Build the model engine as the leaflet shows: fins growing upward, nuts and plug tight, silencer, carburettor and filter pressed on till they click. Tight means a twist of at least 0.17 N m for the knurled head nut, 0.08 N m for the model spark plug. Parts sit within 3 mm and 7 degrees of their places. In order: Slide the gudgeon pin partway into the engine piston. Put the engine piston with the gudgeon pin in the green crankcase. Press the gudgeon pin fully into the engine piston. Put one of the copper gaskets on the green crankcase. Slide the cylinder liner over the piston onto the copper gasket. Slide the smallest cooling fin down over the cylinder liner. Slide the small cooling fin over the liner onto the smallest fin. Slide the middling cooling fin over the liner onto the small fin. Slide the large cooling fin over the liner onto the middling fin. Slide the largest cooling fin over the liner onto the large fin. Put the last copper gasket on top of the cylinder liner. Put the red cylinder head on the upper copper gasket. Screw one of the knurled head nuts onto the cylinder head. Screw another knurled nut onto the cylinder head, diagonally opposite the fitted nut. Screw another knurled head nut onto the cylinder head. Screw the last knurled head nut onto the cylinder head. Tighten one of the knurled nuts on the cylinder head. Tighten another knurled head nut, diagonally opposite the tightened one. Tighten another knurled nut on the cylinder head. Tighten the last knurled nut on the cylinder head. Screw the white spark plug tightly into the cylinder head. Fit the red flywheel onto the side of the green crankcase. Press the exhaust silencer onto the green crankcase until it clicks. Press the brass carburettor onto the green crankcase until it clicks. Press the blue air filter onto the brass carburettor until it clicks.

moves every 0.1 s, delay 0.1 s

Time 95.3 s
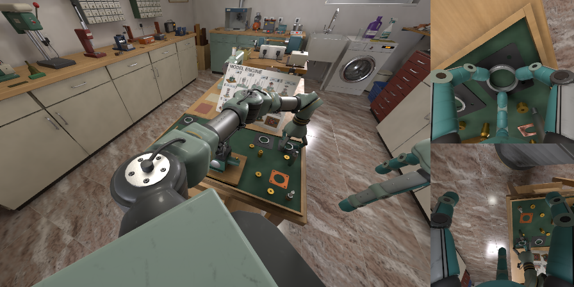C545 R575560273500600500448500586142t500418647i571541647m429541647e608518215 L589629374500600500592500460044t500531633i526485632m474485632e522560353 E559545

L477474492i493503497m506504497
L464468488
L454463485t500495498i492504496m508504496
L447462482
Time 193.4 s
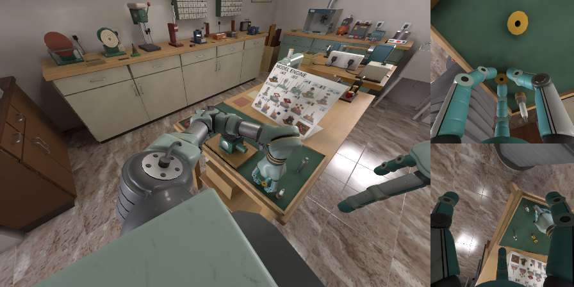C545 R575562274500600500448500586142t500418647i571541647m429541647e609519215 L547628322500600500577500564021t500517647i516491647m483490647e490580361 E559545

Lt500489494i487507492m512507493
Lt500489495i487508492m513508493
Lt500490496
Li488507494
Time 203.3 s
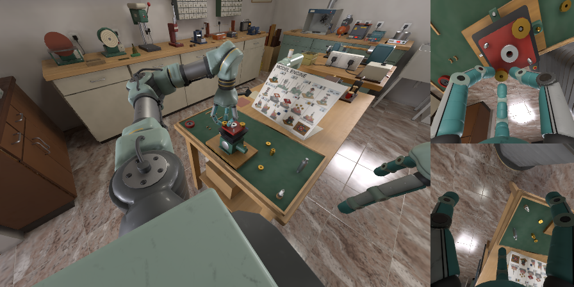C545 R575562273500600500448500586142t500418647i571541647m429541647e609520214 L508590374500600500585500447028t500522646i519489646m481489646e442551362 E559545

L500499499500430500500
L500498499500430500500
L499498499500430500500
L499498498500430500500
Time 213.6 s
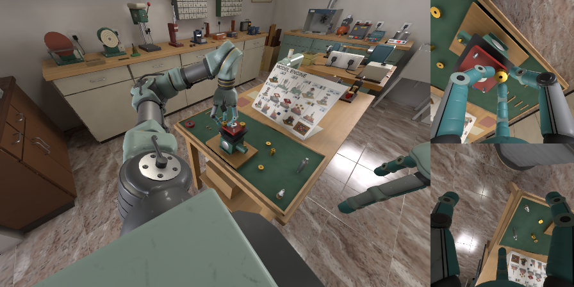C545 R575562273500600500448500586142t500418647i571541647m429541647e609519214 L508590374500600500412500453029t500523647i520489646m481489647e443555362 E559545

hold
L499499499500498500500
hold
hold
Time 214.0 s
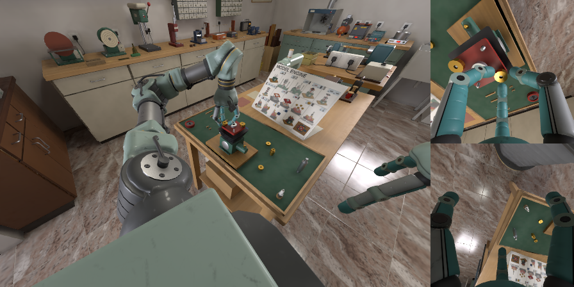C545 R575562273500600500448500586142t500418647i571541647m429541647e609519214 L508590374500600500425500434029t500523647i520489646m481489647e443555362 E559545

L500498498
hold
hold
L500502498e502507501
L500504498t500496500i497502500m504502500
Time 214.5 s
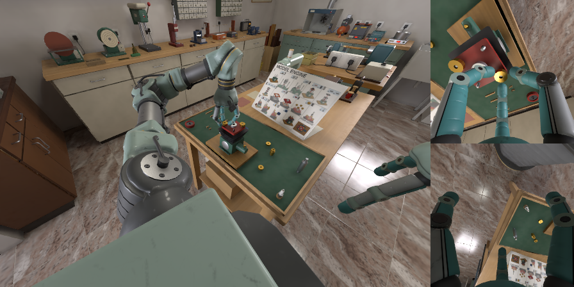C545 R575562273500600500448500586142t500418647i571541647m429541647e609519214 L508590374500600500425500434029t500523647i520489646m481489647e443555362 E559545

L500505498t500495500i496502500m505503500
Lt500495500i496502500m505503500
Lt500495500i496502500m501500499
Lt500495500i500500499
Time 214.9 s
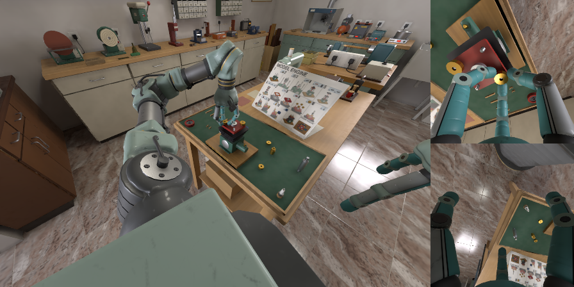C545 R575560273500600500448500585142t500418647i571541647m429541647e609518214 L508590374500600500425500434021t500517647i517490647m483491648e443555362 E559545

Lt500499500i498501499m504502499
Lt500496497i493504496m510506496
Lt500492495i487507494m515508493
L500499499500504499500i487507494
L500498498500523499500t500494497i490506495m512506494
L499498499501544500500i490505496
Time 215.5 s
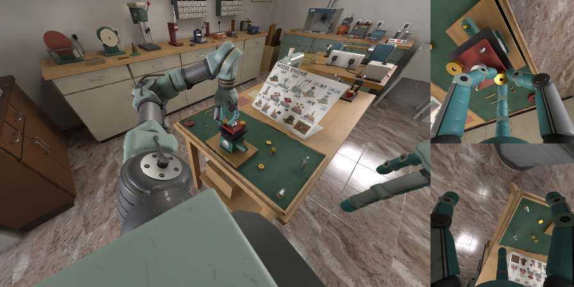C545 R575560273500600500448500586142t500418647i571541647m429541647e609518214 L508590374500600500423500436018t500516646i516491646m484492647e443556362 E559545

L499498499501561500500t500493497
L499498499501568500500i490506496
L500498499500570500500t500492496i489507494m514506493
L500499498500570500500t500491496i487508494m515507493
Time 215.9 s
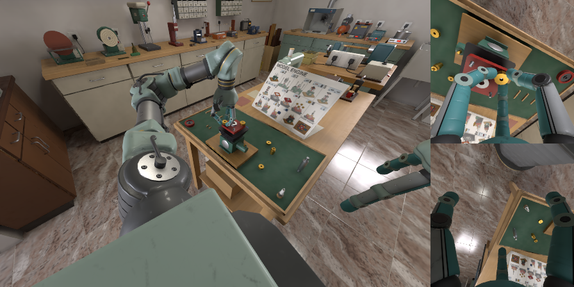C545 R575560273500600500448500586142t500418647i571541647m429541647e609518214 L508590374500600500400500507018t500516646i516491646m484492647e442554362 E559545

L500499498500570500500t500490495i486508493m516507492
L500499498501570500500i487507493
L500498498501570500500
L500498498501570500500
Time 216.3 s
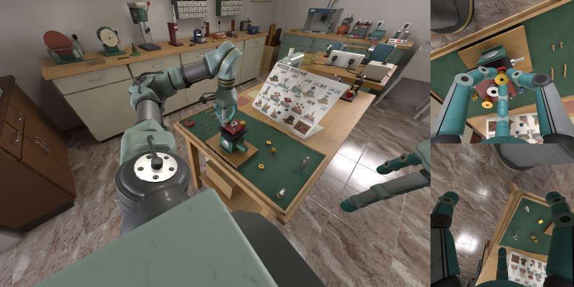C545 R575560273500600500448500586142t500418647i571541647m429541647e609518214 L508590374501600500436500577018t500516646i515491646m484492647e442553362 E559545

L500498498500570501500
L500499498500570501500
L500498498500570500500
L500499498500570500500
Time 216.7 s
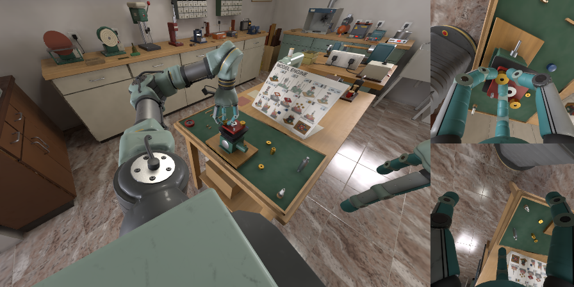C545 R575560273500600500448500586142t500418647i571541647m429541647e609518214 L508590374500600500512500599018t500516646i515492646m484493647e442552362 E559545

L500498498500570500500
L500499497501570500500
L500498497501570500500
L499498497500570500500
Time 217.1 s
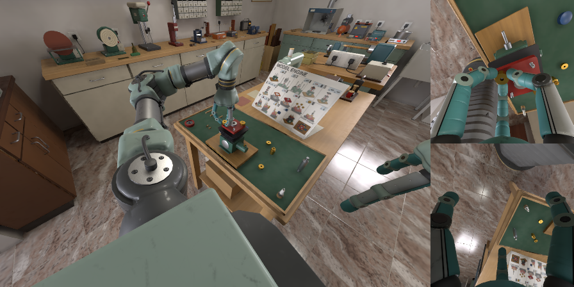C545 R575560273500600500448500586142t500418647i571541647m429541647e609518214 L508590374500600500580500560018t500516646i516492646m485493646e442552362 E559545

L499498498500570500500
L499499498500570500500
L499499498500570500500
L499499498501570500500
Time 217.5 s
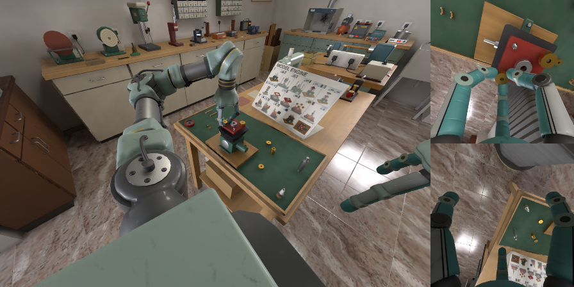C545 R575560273500600500448500586142t500418647i571541647m429541647e609518214 L508590374500600500600500493018t500516646i516492646m485492646e442551362 E559545

L499498498500570500500
L499498498500570500500
L499499498500570500500
L499499498501570500500
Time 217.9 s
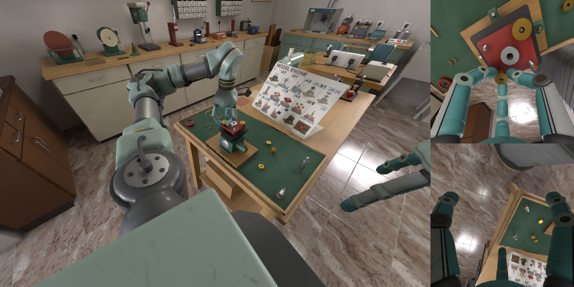C545 R575560273500600500448500586142t500418647i571541647m429541647e609518214 L508591374500600500556500417018t500516646i516492646m485492646e442551362 E559545

L499499498501570500500
L499498498500566500500t500492497i490506495m511505495
L499498499500547500500t500497499i496502499m504502499
L499498499500525500500t500501500i501500500m499500500
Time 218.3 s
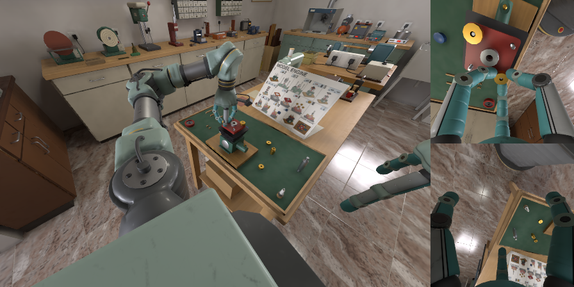C545 R575560273500600500448500586142t500418647i571541647m429541647e609518214 L508591374500600500485500401019t500516646i517491647m485491647e441550361 E559545

Lt500503500i502499500m498499500
L499499498500502500500t500503499i502499499m498498499
Lt500503500i502499500
Li502499500m498499500
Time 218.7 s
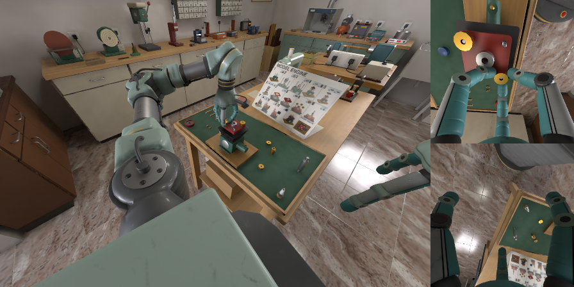C545 R575560273500600500448500586142t500418647i571541647m429541647e609518214 L508591374500600500477500403024t500520646i518490646m483490646e441550361 E559545

Li502499500
L500498499m499500500
L500495499i503500501
L500492499500496500500
L501492499500477500500
L501494499500456500500
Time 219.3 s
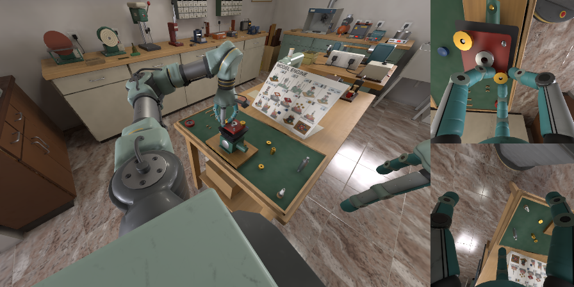C545 R575560273500600500448500586142t500418647i571541647m429541647e609518214 L508589374500600500479500402027t500520646i520489647m481490646e442550361 E559545

L500497498500439500500t500501500i499500500m499499500
L500498498500432500500
L500499498500430500500t500502500
L500499499500430500500i499499500
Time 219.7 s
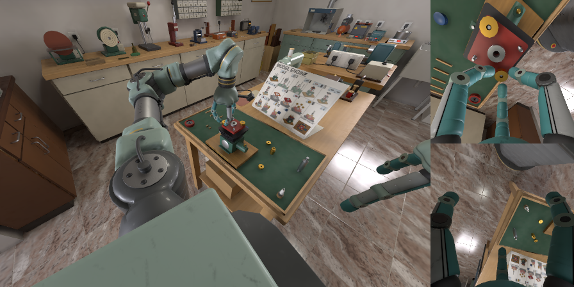C545 R575560273500600500448500586142t500418647i571541647m429541647e609518214 L508589374500600500535500406028t500521646i520489647m481489646e442550362 E559545

L500499499500430500500
L500498499500430500500
L500498499500430500500
L500499499500430500500e503500501
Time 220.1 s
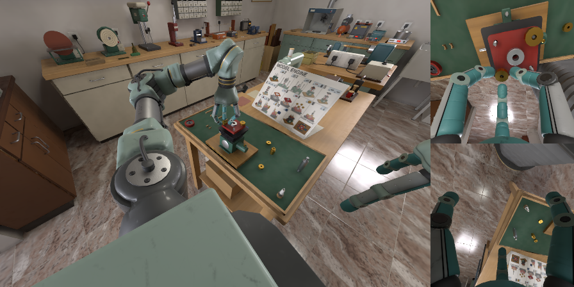C545 R575560273500600500448500586142t500418647i571541647m429541647e609518214 L508589374500600500592500461029t500523646i519489647m480489646e442551362 E559545

L499499499500430500500
L499498499500430500500
L499498499500430500500
L499498499500430500500
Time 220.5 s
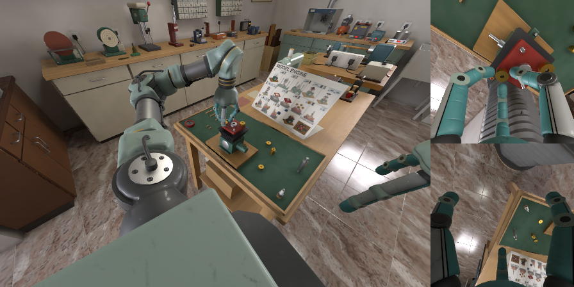C545 R575561273500600500448500586142t500418647i571541647m429541647e609519214 L508590374500600500587500549029t500523646i519488647m480489646e442552362 E559545

L500499499500430500500
L499499499500430500500
L499499498500430500500
L499498498500429500500
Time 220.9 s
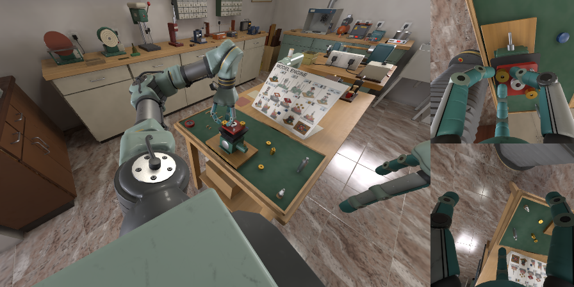C545 R575561273500600500448500586142t500418647i571541647m429541647e609519214 L508590374500600500524500597029t500523646i519488647m480489646e442553362 E559545

L499498498500429500500
L499498498500430500500
L499499498500430500500
L500499498500430500500
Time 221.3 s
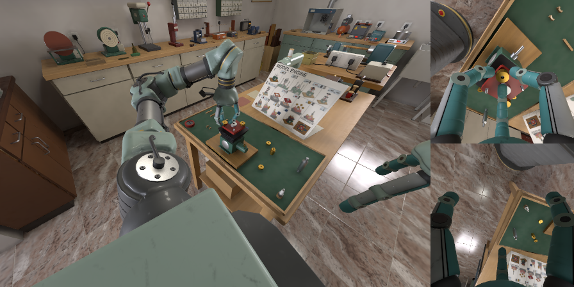C545 R575561273500600500448500586142t500418647i571541647m429541647e609519214 L508589374500600500455500589029t500523646i519488647m480489646e443554362 E559545

Re499500501 L500499498500430500500e502502501
L500498498500430500500
L499498499500430500500
L499498498500430500500
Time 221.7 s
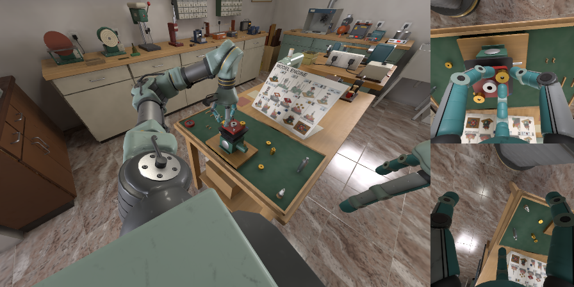C545 R575561273500600500448500586142t500418647i571541647m429541647e609518214 L508589374500600500404500529029t500523646i519488647m480489646e443555362 E559545

L499499498500430500500
L500499498500433499500
L500499498500452499500
hold
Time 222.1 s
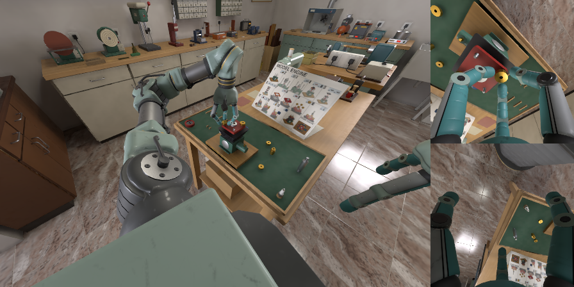C545 R575561273500600500448500586142t500418647i571541647m429541647e609518214 L508589374500600500413500451029t500523646i519488647m480489646e444556362 E559545

L500498498500492500500
hold
hold
L499499499
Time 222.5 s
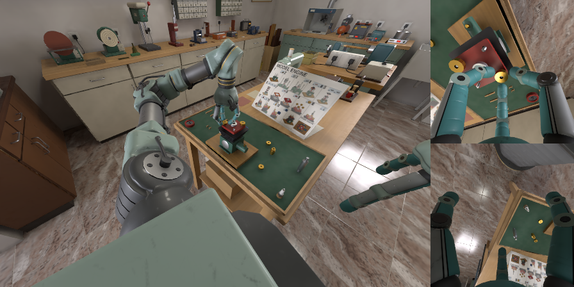C545 R575561273500600500448500586142t500418647i571541647m429541647e609518214 L508589374500600500426500433029t500523646i519488647m480489646e444557362 E559545

L499501499
L498504500
L498505499
hold
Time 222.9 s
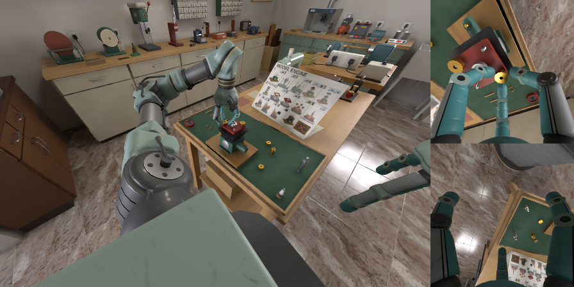C545 R575561273500600500448500586142t500418647i571541647m429541647e609518214 L508590374500600500426500433029t500523646i519489647m480489646e444557362 E559545

hold
hold
L500499499t500496500i496502500m504502500
hold
Lt500496500i501500500m504502500
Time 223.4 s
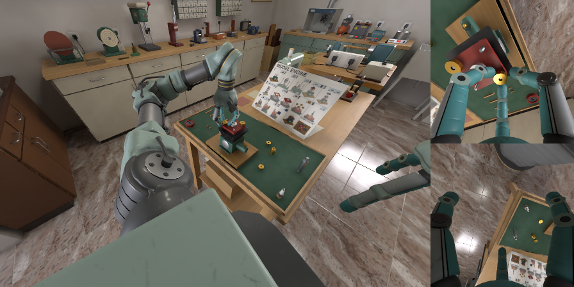C545 R575561273500600500448500586142t500418647i571541647m429541647e609518214 L508591374500600500426500433025t500521646i518489647m482490647e443557362 E559545

Lt500496500i501500500m504502500
Lt500496501m501500500
Lt500496501m499500500
Lt500499499i496502498m504503498
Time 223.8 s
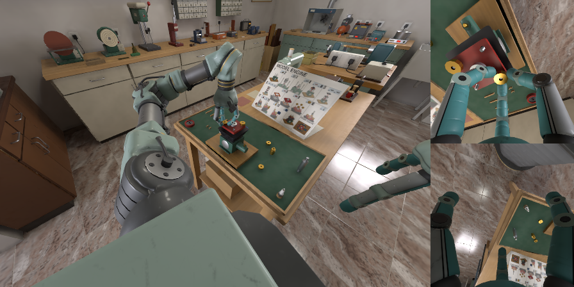C545 R575561273500600500448500586142t500418647i571541647m429541647e609518214 L508591374500600500426500433021t500516647i519490647m484491647e443557362 E559545

Lt500495496i490505495m510506495
Lt500494496i489506495m512507494
Lm511505495
L499498499500512500500
L499498499500533500500i491504496
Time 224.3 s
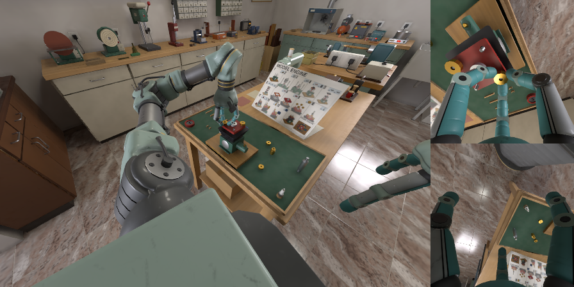C545 R575561273500600500448500586142t500418647i571541647m429541647e609518214 L508591374500600500426500433019t500516646i517491646m485492646e443557362 E559545

L499498499500553500500
L500498499500565500500m510503496
L500499498500569500500
L500498498500570500500t500493497i490506496m512504495
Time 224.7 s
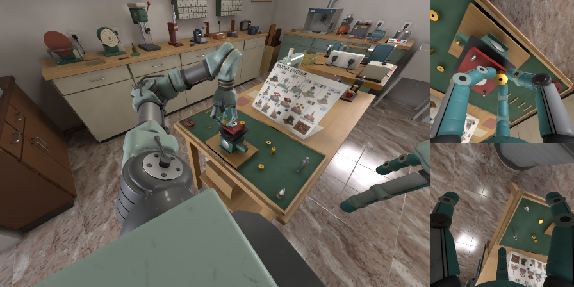C545 R575561273500600500448500586142t500418647i571541647m429541647e609518214 L508591374500600500403500475018t500516646i517490646m485493646e443556362 E559545

L499498498500569500500t500492496i489507494m514504493
L499498498500569500500t500491496i488508494m516505492
L499499498500569500500
L499498498500570500500m516504493
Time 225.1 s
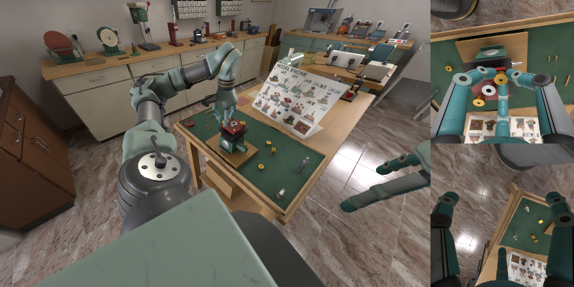C545 R575561273500600500448500586142t500418647i571541647m429541647e609518214 L508591375500600500415500552018t500515646i516490646m484493646e442554362 E559545

L499498497501570500500i489508494
L499498497501570500500
L499499497500570500500
L499499497500570500500m517502492
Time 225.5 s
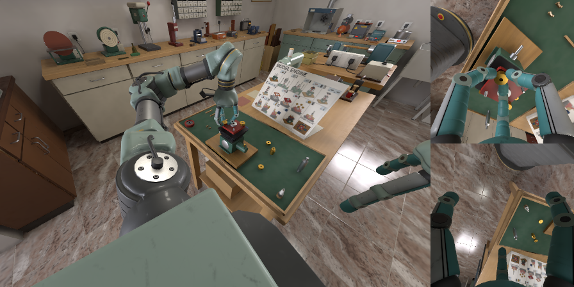C545 R575561273500600500448500586142t500418647i571541647m429541647e609518214 L508591375501600500489500599018t500515646i516490646m484494646e442553362 E559545

L499499497500569501500
L498499497500569500500
L498498497500569500500
L498498498500570500500
